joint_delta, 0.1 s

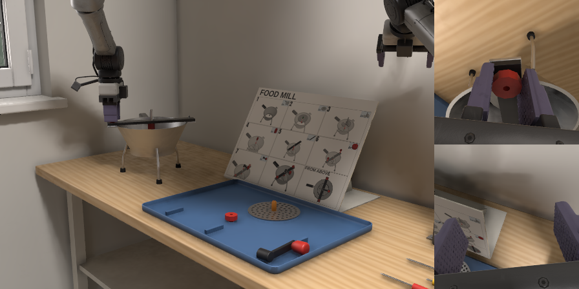R joints -2 16 -34 138 -15 -91 34, 385 -132 377, 72 -1 -70, -1 -100 0, 94. L joints 44 70 -87 57 101 -47 95, 373 679 189, 0 0 -100, 93 38 0, 29. Torso joints 774. Base. Camera -881 -168 447, 90 37 -23, 37 -93 0

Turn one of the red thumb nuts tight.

L497498506497498498434487
